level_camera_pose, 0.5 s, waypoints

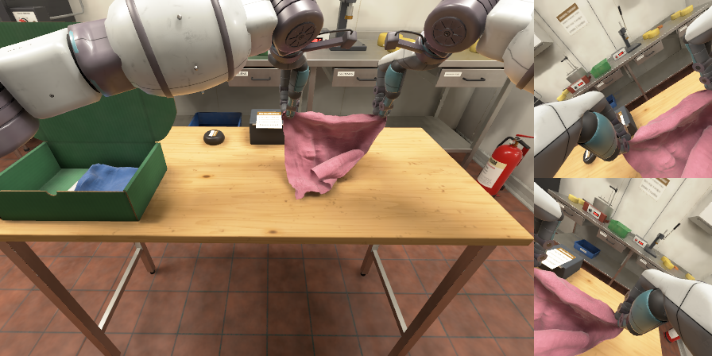R 281 250 609, 0 99 10, 0 -10 99, 0, tips 19 52 153, 31 61 154, 6 62 154. L 59 249 610, 0 99 10, -1 10 -99, 0, tips 19 -47 153, 30 -61 154, 6 -61 153. Base. Head 0 37. Camera 416, 0 60 80, 100 0 0
R570563402500599510500490599000t500500500i500500500m500500500 L515562403500599510499510401000t500500500i500500500m500500500 B500500500 E500500

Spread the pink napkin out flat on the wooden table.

R570562402t506532485i497478489m501491495 L514562403500599511499511401000t506466485i498522489m501509495
